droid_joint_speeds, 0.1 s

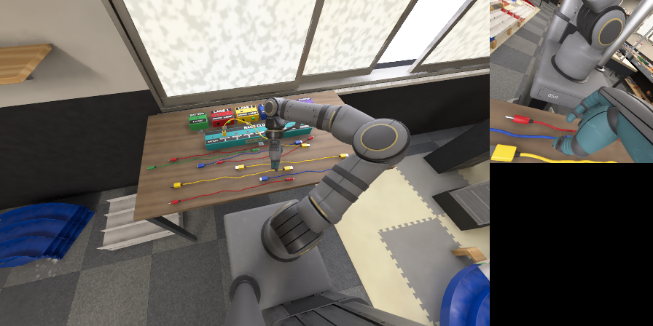R joints 71 50 80 112 -28 99 -121, 304 -53 80, -12 -19 -97, -88 47 2, 15, tips 12 20 105, 12 59 105, 5 37 62. Torso joints 468. Base. Camera 7 143 626, 52 -11 -85, -21 -98 0

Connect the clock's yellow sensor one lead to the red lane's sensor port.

[-0.75, -0.20, -0.72, -0.28, -0.75, 0.17, -0.68, 0.82, 0.000, 0.000, 0.000, 0.000, 0.000, 0.000, 0.000, 0.000, 0.000, 0.004, 0.000, 0.000, 0.00]
